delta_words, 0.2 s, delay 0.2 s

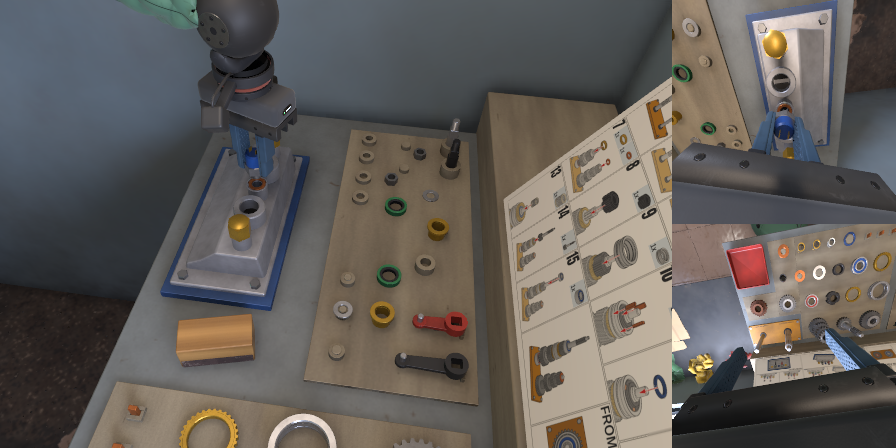R -90 201 -212, 0 100 0, 6 0 100, 110. L -98 479 522, 0 100 0, -88 0 47, 24. Base. Camera 601, 2 76 65, 100 -2 0

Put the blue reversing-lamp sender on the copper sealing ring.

R right 0 L down 22 away 1 close 24 B500500500
